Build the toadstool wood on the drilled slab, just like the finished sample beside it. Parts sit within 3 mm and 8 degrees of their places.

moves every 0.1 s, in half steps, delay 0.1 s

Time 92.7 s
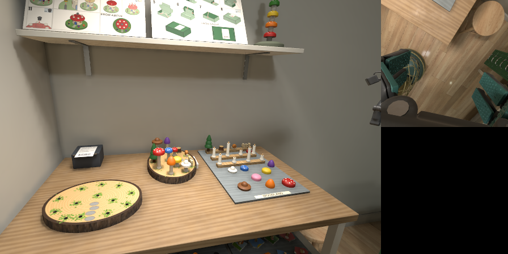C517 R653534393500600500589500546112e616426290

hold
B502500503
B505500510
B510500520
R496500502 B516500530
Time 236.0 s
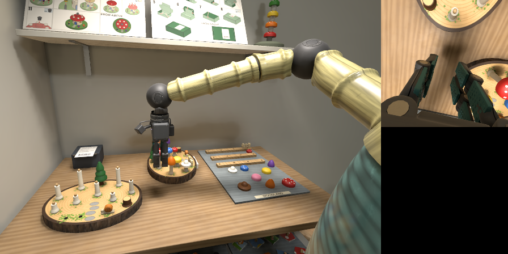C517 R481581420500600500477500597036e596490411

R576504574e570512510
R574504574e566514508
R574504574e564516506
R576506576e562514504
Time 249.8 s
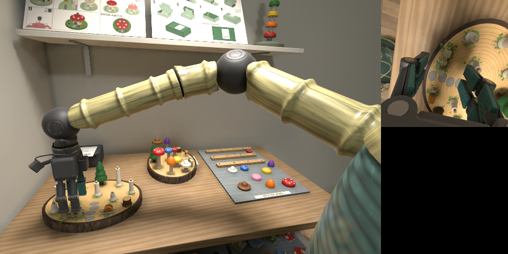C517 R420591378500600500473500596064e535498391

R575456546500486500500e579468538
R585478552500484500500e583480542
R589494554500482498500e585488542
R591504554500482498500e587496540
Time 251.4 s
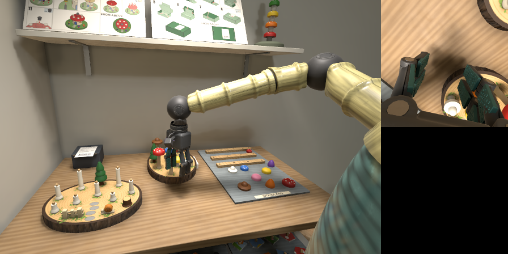C517 R497591424500600500423500564064e612499415

R591510552500480500500e584516498
R591508552502480498500e582518496
R587508552502480498500e578520494
R587510552500482500500e576518490
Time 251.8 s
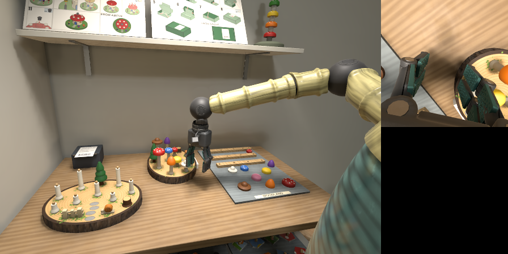C517 R517593436500600500414500551064e631503414

R589510554500484500500e574518488
R589508554500484498500e572516486
R589510552500484498500e568520486
R587512552500486500500e566520484
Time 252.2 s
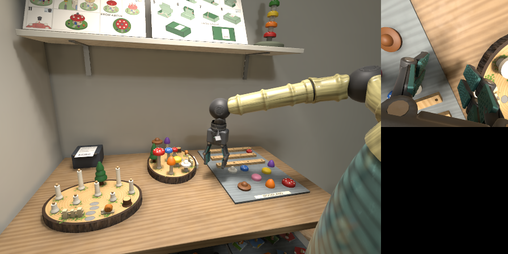C517 R537595448500600500408500539064e647508411

R583514550500488500500e558520484
R575518544502490498500e548520485
R555522533502492498500
R532522519
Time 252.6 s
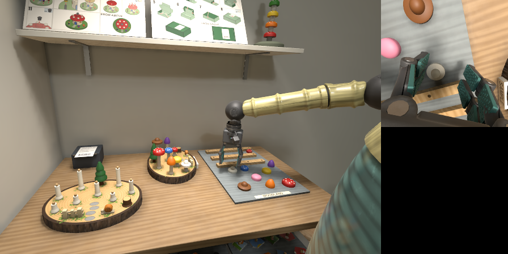C517 R553600458500600500405500532064e658512408

R514518508500498500500
hold
hold
hold
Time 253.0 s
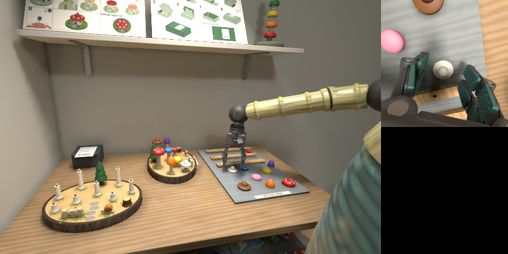C517 R555602459500600500405500531064e659513408

hold
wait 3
R498512498500498500500
R498524498
R498530498500498498500
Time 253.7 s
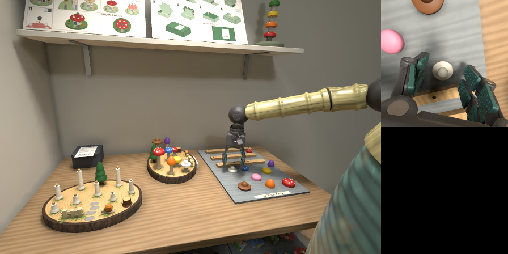C517 R555605459500600500405500530064e659514408

R500530500
R500526500
R500518498e502512502
Re502512502
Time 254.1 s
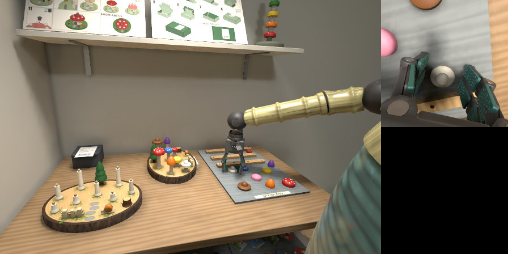C517 R555610459500600500404501529064e658516409

hold
R498500500
hold
R500498500500500500460
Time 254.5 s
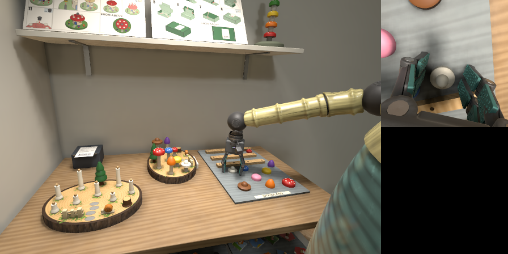C517 R555611459500600500404501529064e658516409

R500498498500500500460
R500500498500500500460
R498500500500500500460
R498498500500500500490
